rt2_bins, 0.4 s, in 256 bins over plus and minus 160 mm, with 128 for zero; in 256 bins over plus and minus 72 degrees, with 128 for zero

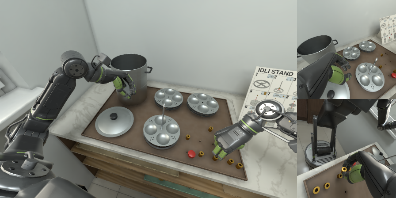R 406 -148 947, 0 -4 -100, -66 75 -3, 10, tips 15 35 124, 23 61 125, 7 58 124, -10 41 57, -22 40 52. L 430 259 1100, 1 -50 -87, -100 -1 -1, 12, tips 15 -33 124, 24 -60 125, 6 -60 125, -10 -40 66, -22 -39 59. Base. Camera 99 34 1437, 67 29 -68, 40 -92 0

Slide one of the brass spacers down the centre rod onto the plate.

0 135 156 148 133 92 177 255 128 128 128 128 128 128 128 128 128 128 128 128 128 128 128 128 128 128 128 128 128 222 128 128 128 128 128 128 128 128 128 128 128 128 128 128 128 128 128 128
